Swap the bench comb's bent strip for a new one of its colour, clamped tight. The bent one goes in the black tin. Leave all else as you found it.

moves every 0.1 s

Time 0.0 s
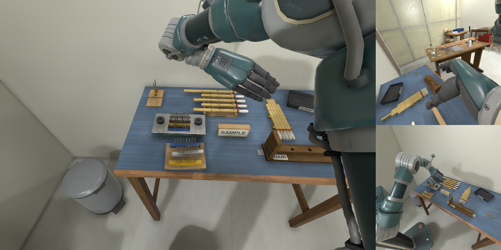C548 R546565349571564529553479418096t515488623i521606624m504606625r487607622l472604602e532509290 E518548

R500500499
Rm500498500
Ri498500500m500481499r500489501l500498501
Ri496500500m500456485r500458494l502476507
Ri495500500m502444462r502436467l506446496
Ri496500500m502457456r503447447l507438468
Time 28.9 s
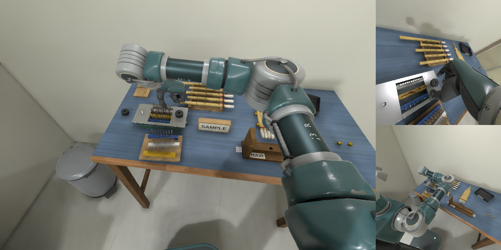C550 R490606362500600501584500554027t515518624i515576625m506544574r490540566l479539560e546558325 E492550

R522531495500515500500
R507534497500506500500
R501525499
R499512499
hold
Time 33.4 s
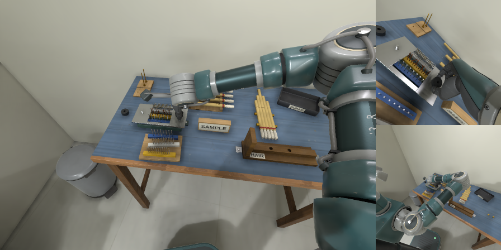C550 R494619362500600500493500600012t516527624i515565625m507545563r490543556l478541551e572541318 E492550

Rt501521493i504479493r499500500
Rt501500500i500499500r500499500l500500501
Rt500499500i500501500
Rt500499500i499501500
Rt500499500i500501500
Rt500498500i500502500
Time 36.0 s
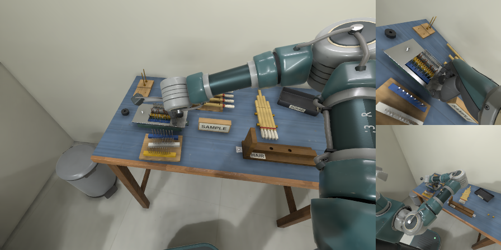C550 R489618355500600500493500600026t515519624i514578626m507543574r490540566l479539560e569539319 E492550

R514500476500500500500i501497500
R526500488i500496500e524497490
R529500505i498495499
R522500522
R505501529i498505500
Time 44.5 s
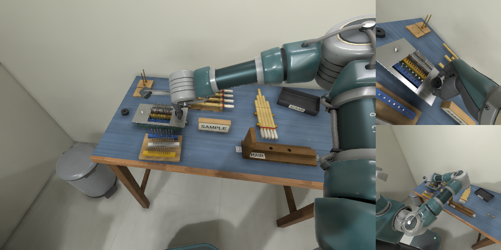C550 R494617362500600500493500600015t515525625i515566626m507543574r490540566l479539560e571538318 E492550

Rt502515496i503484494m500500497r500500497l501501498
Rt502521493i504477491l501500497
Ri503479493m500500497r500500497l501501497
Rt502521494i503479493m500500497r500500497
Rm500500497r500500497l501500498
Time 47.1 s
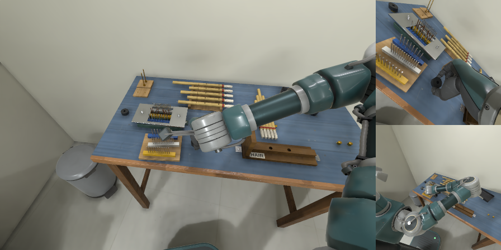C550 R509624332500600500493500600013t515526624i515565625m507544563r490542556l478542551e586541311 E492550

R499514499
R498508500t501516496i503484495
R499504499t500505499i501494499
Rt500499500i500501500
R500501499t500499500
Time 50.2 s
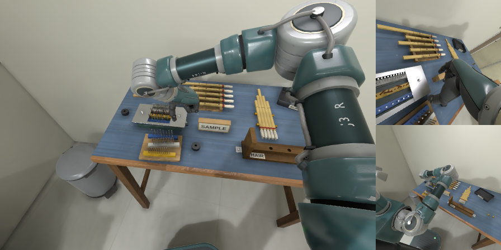C550 R499609355505600501587495550047t515504624i515589626m506544574r490540566l479539560e551534321 E492550

R488499524502534498500e459510505
R489500524501535499500e460518505
R490499522501531499500
R492499518502525499500
R494499511502516499500
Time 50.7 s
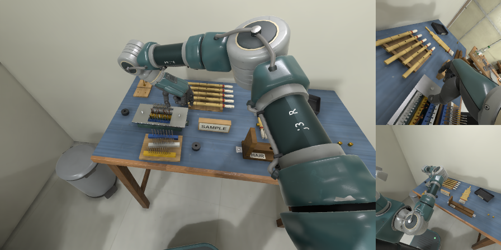C550 R495609366508600500600492499047t515504624i515589626m506544574r490540566l479539560e533540323 E492550

R497499505501508500500
hold
hold
hold
hold
Rt500499500i501503500m500500504
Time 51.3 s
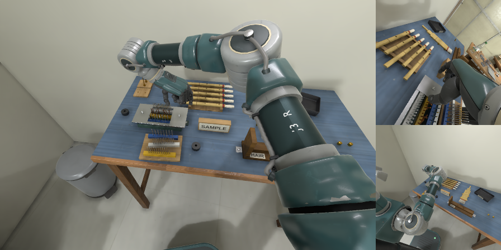C550 R494609367507600500600493495048t515504624i515589626m506544574r490540566l479539560e530542323 E492550

Rt500494500i503508500m499504522
Rt500488500i506513500m499527544
Rt500486499i506513499m500552546
Ri502508498m501557529
Rt500495499i503503499m501540509
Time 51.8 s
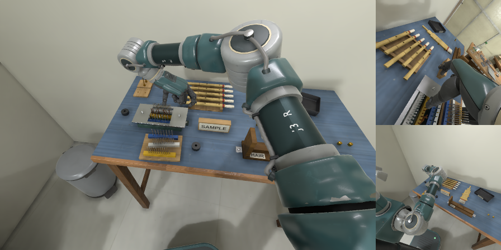C550 R494609367507600500600493495095t515489623i521603625m506595626r490540566l479539560e530542323 E492550

Rm501519500
hold
R499501499t500504501i501499500m500498499
R500505498t500509501i501494500m500490500
R500512498t500514501i501491500m500488500
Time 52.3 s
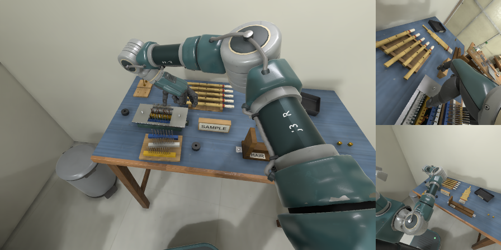C550 R494610366507600500600493495089t515494624i523597627m506600625r490540566l479539560e530542323 E492550

R500519498t500513500m500488500
R499523499t500505500i500494499m500495500
R499522499t500503500i500497499m500495500
R499518499t500503500i500501500m500499500
R500512499t500502500i500499500m500498500
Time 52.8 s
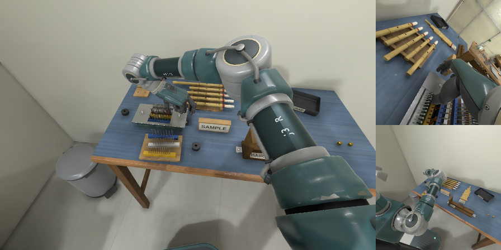C550 R494620366508600500600492495071t515504624i524591625m506591625r490540566l479539560e529548323 E492550

R500508499i500499500m500499500
hold
R499501499
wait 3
R500500499t500499500
Rt500503500i500497500m500497500
R499501499t500505500i500495500m500495500
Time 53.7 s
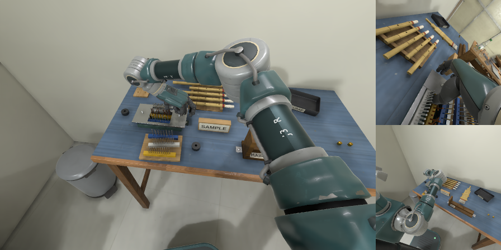C550 R494622367507600500600493495068t514505624i524588625m506588625r490540566l479539560e529549324 E492550

Ri500495500m500495500
Rt501506500i500495500m500495500
Rt501506500i500499500m500495500
Rm500495500
Rt501506500m500495500
Rm500501500
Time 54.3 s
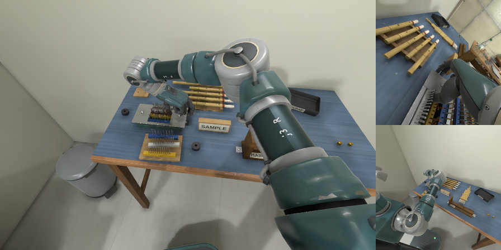C550 R494622367507600500600493495058t514510624i524584625m506582626r490540566l479539560e529550324 E492550

Rt501505500m500501500
Rt501506500i500497500m500496499
Rt502519498i499490499m500488497r500500498l500501498
Rt503532494i499483498m500482495r500500497l501500497
Rt503536492i499482498m500481495
R500500499i499482498m500481496r500500497l501500497
Rt503536491r500500497
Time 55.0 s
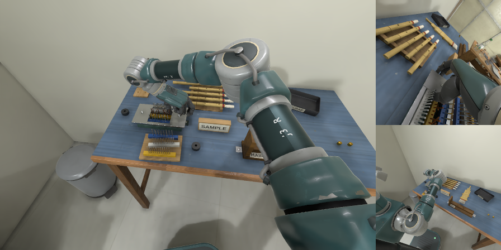C550 R494622367507600500600493495053t515512624i524581625m507580625r490540562l479539556e529549324 E492550

Rl500500498
Rt503537491r500500497l500500498
hold
R500499499m499481495r500501497l500501498
R500497499500500500500
R500495499500500501500
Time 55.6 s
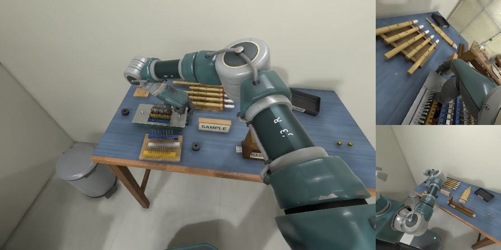C550 R494622366507600500600493495053t515513624i524581625m506580625r490541558l479540553e529549324 E492550

R500492499501500502500r500501498l500501498
R500491499
R499492498
R499494499500500501500r499502499l500501500
hold
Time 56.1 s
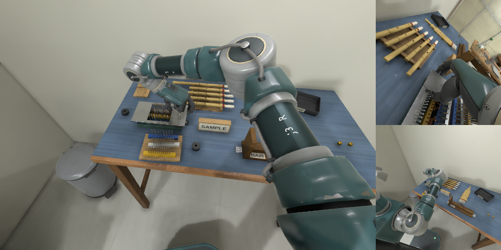C550 R494619367505600500600495495053t515512624i524581625m506580625r490542556l478541551e531547324 E492550

hold
hold
R499496498
R499491498
R499483499
R500477499
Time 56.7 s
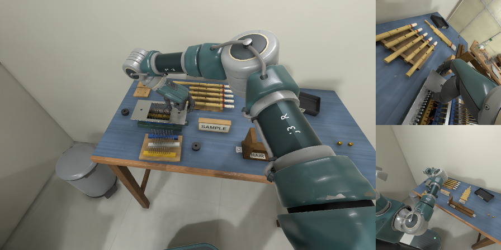C550 R494615366505600500600495495053t515512624i524581625m506580626r490543556l478542551e531545323 E492550

R500477499
R500481498
R499489498
hold
hold
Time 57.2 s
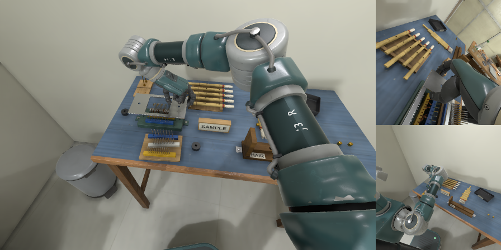C550 R494608366504600500600496495053t515512624i524581625m506580625r490543556l478542551e532541323 E492550

hold
R494498500500495500500
R487498500500490500500
R480497500500485500500
R476497501501482500500
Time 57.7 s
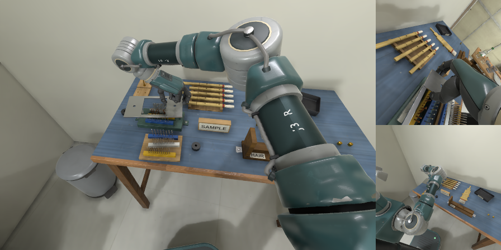C550 R489608367505600501599495510053t515512624i524581625m506580625r490543556l478542551e530541322 E492550

R474496501501480500500
R474496501500480500500
R474497501500480500500
R473498502500480500500e490506499
R472499502501480500500e493514501
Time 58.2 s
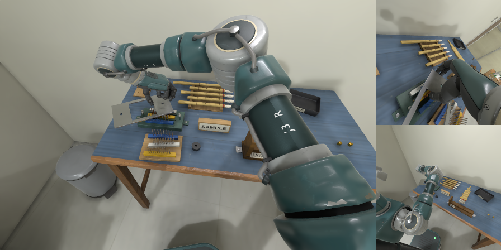C550 R476607369505600503590494544053t515512624i524581625m506580625r490543556l478542551e523540321 E492550

R472500501500480500500e494519502
R472500501500480500500e493521502
R472499501500480500500e493519501
R472499502501480500500e494518500
R472500502501480500500e493514499
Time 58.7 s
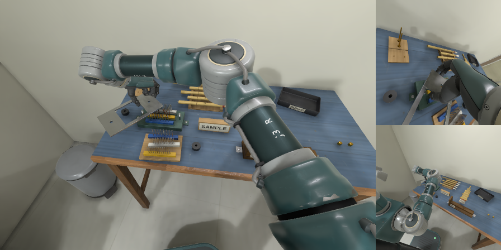C550 R462607370505600505569493572053t515512624i524581625m506580625r490543556l478542551e520548322 E492550

R472500501500480500500e492514499
R472500501500480500500e490512499
R473500502500480500500e492507498
R472500502501480500500e490508498
R472499502501481500500e493511497
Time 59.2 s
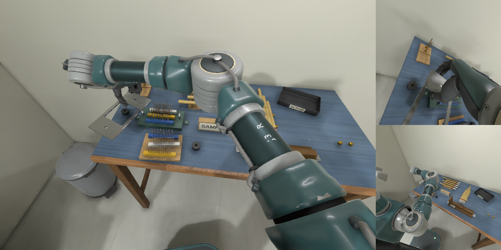C550 R447607372504600507539492592053t515512624i524581625m506580625r490543556l478542551e516554321 E492550

R473500501500481500500
R473501501500480500500
R474502501501481500500
R478513501502484499500
R483524500504489498500
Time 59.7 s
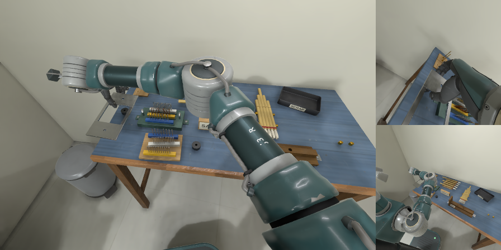C550 R435610373503599510509490599053t515512624i524581625m506580625r490543556l478542551e511555319 E492550

R490531499505494497500e489528496
R496530498505498497500e490528496
R500525498503500498500e495521496
R501515499
R501509499
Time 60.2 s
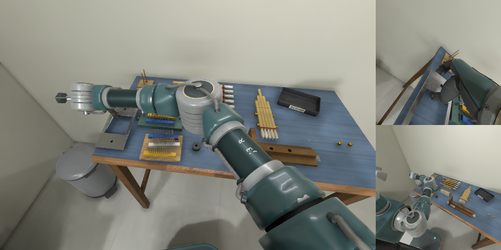C550 R433624373506599516506484599053t515512624i524581625m506580625r490543556l478542551e508567317 E492550

R501506499
hold
R500500499
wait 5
R501498499
hold
hold
R501499499
hold
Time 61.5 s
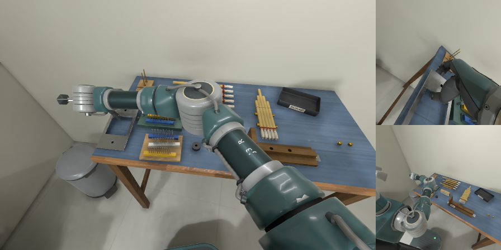C550 R433625373506599516506484599053t515512624i524581625m506580625r490543556l478542551e508567317 E492550

hold
Rt501519497i499491499m500491498
Rt501500500i500499500m500499500
Rt500499500i500501500m500501500
Rt500499500i500502500m500502500
Rt500499500i500503500m500503500
R500500499t500499500i500503500m500503500
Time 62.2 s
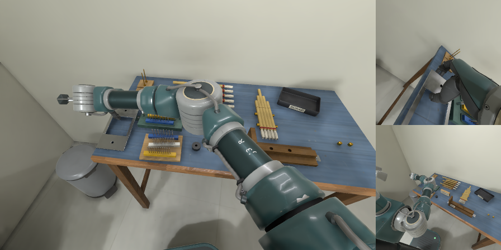C550 R433625373506599516506484599058t515509624i524583625m507582626r490543556l478542551e509567317 E492550

Rt500492500i500508500m500507500r500499504l501498502
Rt500494500l500499503
Rt500496500i500503500r500498507l501498505
Rl500500504
R501497499t500501500r500500503l500499502
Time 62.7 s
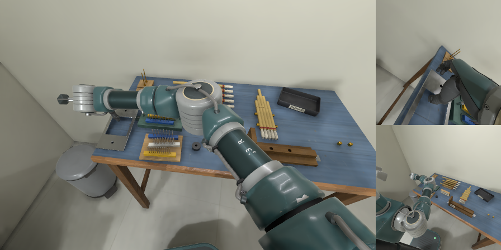C550 R433625373506599516506484599071t515503625i524590625m507589626r490541562l478540556e508567317 E492550

R501494499r500500502l500500502
R500488499r500500502
R500480498
R500475498r500500502l501500502
R501476499
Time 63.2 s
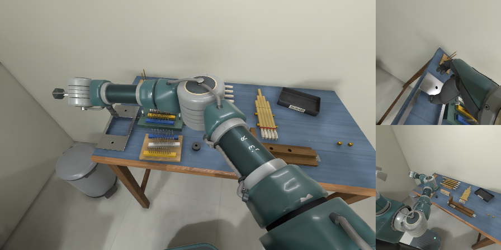C550 R433618373506599516506484599070t515504625i524589625m507589626r490541565l478540558e509563318 E492550

R500483499
R500492499r500499500l500499501
hold
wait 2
Ri499501500m500499500
Rt500496500i497505500m499488497
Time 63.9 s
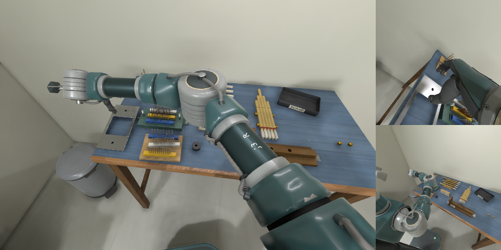C550 R433614373506599515506484599070t515504625i524589625m507589626r490540566l478539560e509561318 E492550

Rt500491500i494511500m498465480
Rt500486499i493514499m499459462
Rt500487498i494511498m501468457
hold
hold
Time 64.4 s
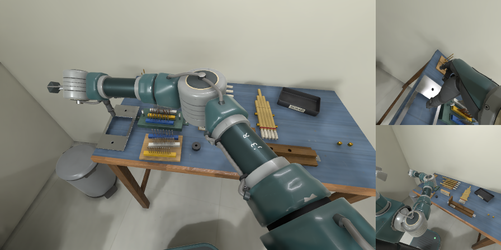C550 R433614373506599516506484599070t515489623i516605624m506544581r490540566l478539560e509561318 E492550

Rm500499494
Rm500501495
hold
hold
hold
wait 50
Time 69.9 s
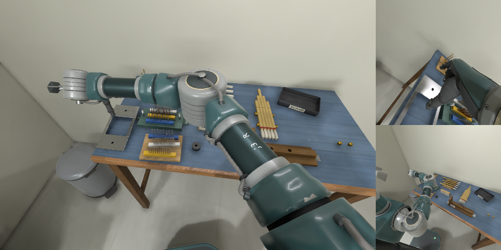C550 R433614373506599516506484599072t515487623i515606624m506544574r490540566l478539560e509561318 E492550

R500491499t500508502i499493502
R502482499t500514502i499487502
R511478497500501500500t500517501i500484501
R522482495t500513500i500488500
R531490494499501501500t500510500i500490500
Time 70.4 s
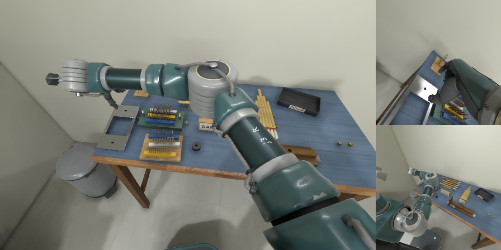C550 R439606372506599515507484599046t515505624i515588625m506544574r490540566l478539560e514557320 E492550

R536497493498501501500t500512500i500489500
R538500492498502501500t500514500i500488500e539504510
R537500492498502501500t500512500i500489500
R536501492498502501500t500509500i500488500
R537501493497501501500t500508500i500487500
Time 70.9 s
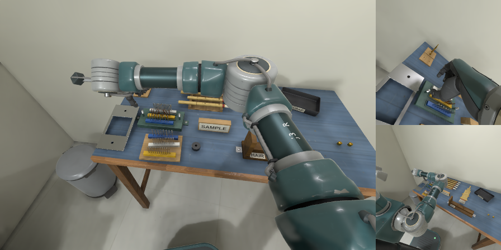C550 R457606368504599512510487599021t515521624i515571626m506544574r490540566l478539560e533557325 E492550

R537501493497501501500t500509500i500491500
R537501492498502501500t500509500i500493500
R536501492498502501500t501504499i501494499l501500499
R536501492498502501500t502513496i503483495m500500498r500501498l501501498
R536501493498501501500t500500499i500498500m500500501r500501500l501500500
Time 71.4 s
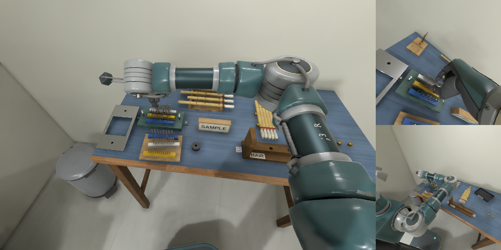C550 R476607365502600509513491599000t516534623i517554623m506544573r490540565l479539559e553557324 E492550

R535501492498501501500t500508498i501493498m500500499r500500499l500500499
R529500493t499495502i498509502m500500501r500500501l500500501
R522500495499501500500t499498502i499506501
R511500497499501500500r500500501
hold
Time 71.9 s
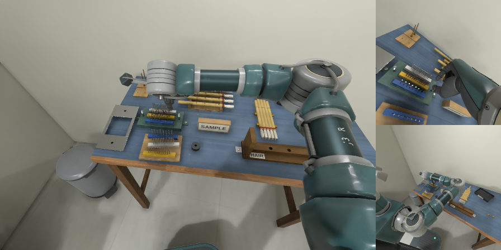C550 R487607363501600506514494599006t515532625i515561625m506544574r490540566l479539559e566557322 E492550

hold
hold
R500499499
R500501499
R500509499
R499519499
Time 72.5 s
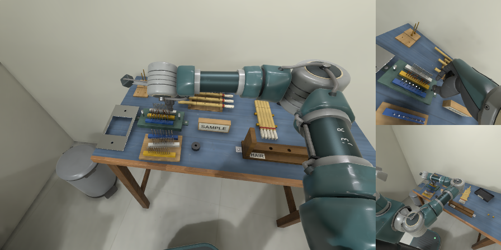C550 R488609362501600506514494599006t515532625i515561625m506544574r490540566l479539560e566558322 E492550

R499528499
R499532499
R500527499
R499518499
R499510499
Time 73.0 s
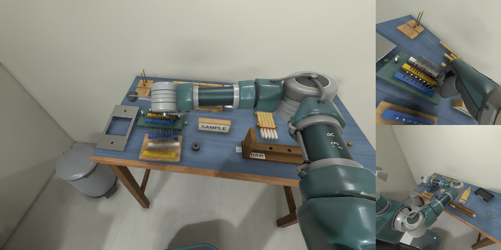C550 R488622363501600506514494599006t515532625i515561625m506544574r490540566l479539560e565564321 E492550

R499507499
R499504499t500499500
hold
hold
Rt500499500i500496500
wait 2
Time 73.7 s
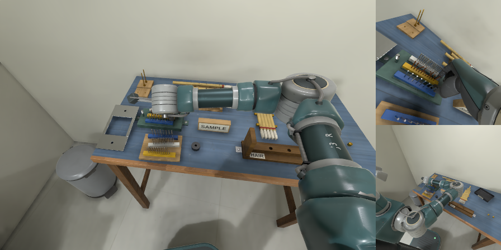C550 R488623363501600506514494599003t515533624i516559626m506544574r490540566l479539560e565565321 E492550

Rt501502499
Rt501510497i501490496m500499498r500500498l500500498
Rt502518494i503483493m500500497r500500497
Rt502520493i503481492l501500497
Rm500500497r500500497
Rm500500497r500500497l501501497
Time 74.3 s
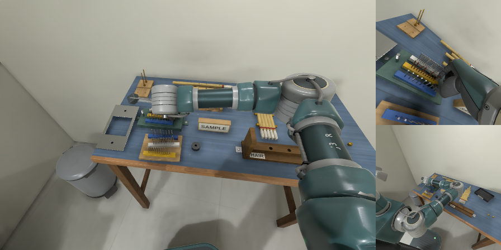C550 R487623363501600506514494599001t515535624i516557625m507544570r490540562l479539556e565565321 E492550

Rm500500497
Rm500500497r500500497l500500498
Rm500500497l500500498
Rm500500497r500501497l500500498
hold
R499500499m500500497r500501498l500501498
hold
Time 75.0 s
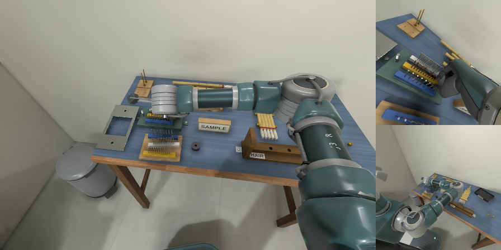C550 R487623363501600506514494599001t515535624i516557625m507544565r490541558l479540552e565565321 E492550

hold
R499497499m500501499r499501499l500501499
R499493499
R499485499
R499479499r500502499
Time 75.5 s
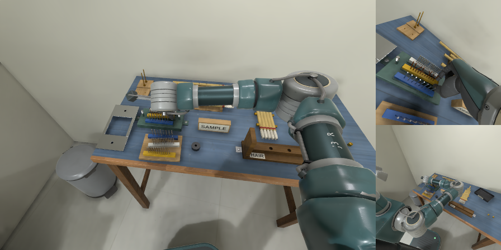C550 R487620362501600506514494599001t515535624i516557625m507545563r490542556l478542551e565564321 E492550

R499472499
R499469499
R500468499
R500469499
R499473499
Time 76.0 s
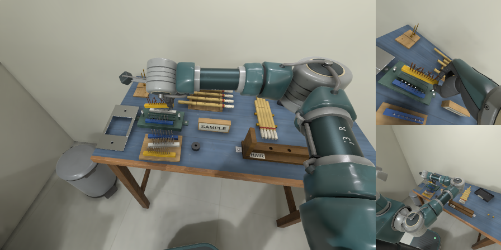C550 R487605363501600506514494599001t514535624i516557625m507545563r490543556l478542551e566557322 E492550

R499480499
R499488499e500498500
Re500502500
hold
hold
hold
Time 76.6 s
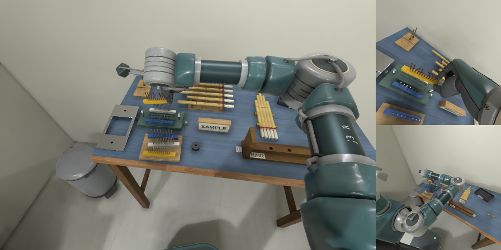C550 R487601363501600506514494599001t514535624i516557625m507545563r490543556l478542551e565554322 E492550

R510499500500501500500
R523500502500502500500
R536500504500503500500
R543500505500503500500
R546499506500503500500
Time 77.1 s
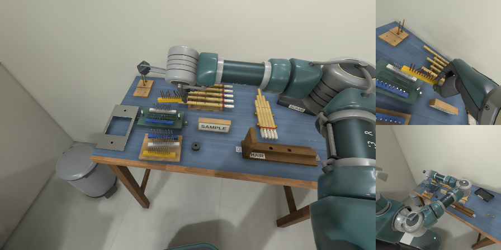C550 R503601365501600506518494598001t514535624i516557625m507545563r490543556l478542551e576555318 E492550

R546499506500504500500
R546500506500504500500
R546500506500504500500
R546500506500504500500
R546499506501504500500
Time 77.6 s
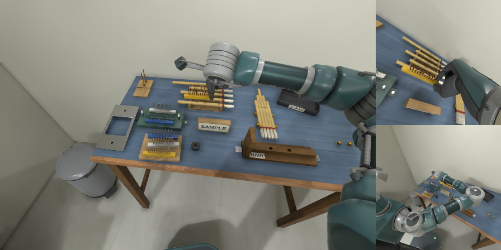C550 R526601368501600506525494597001t514535624i516557625m507545563r490543556l478542551e593555307 E492550

R546500506501504500500t504519493
R546500506500503500500
R546500506500503499500
R547499506500504499500
R546499505500504500500
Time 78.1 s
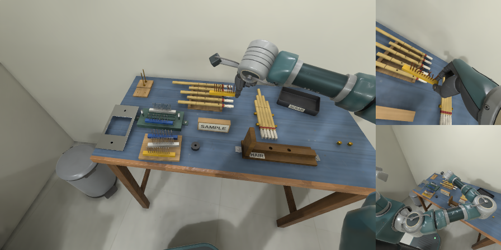C550 R550601372502600506531494595001t515535624i516557625m507545563r490543556l478542551e606556295 E492550

R546499506500504500500
R546500506501504500500
R546500506501504500500
R546499505500504500500
R546499506500504500500
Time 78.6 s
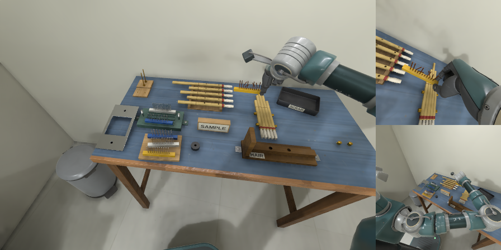C550 R574601375502600506537494593001t515535624i516557625m507545563r490543556l478542551e614557284 E492550

R546499506501504500500
R547500506501504500500e509498484
R547499505500504500500
R546499506500503499500
R546500506500503499500
